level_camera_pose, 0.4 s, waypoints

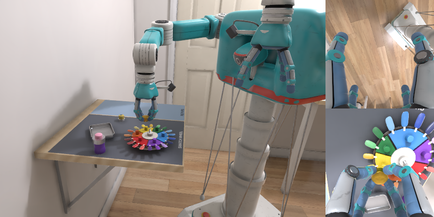R -49 305 672, 1 100 0, -64 1 -77, 22, tips 0 -17 123, 17 0 123, 0 19 123, -19 0 123. L 245 118 492, 0 100 1, -41 0 91, 126, tips 0 73 123, 73 0 123, 0 -73 123, -73 0 123. Base. Camera 383, 1 38 93, 100 -3 0
R488576418501600500436501423022t500500500i500500500m500500500r500500500 L561530373500600501459500591126t500500500i500500500m500500500r500500500 B500500500

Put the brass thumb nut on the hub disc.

R492576406501600500451500413008t500510495i486501493m498484492r517501491 L561530373500600501459499591126
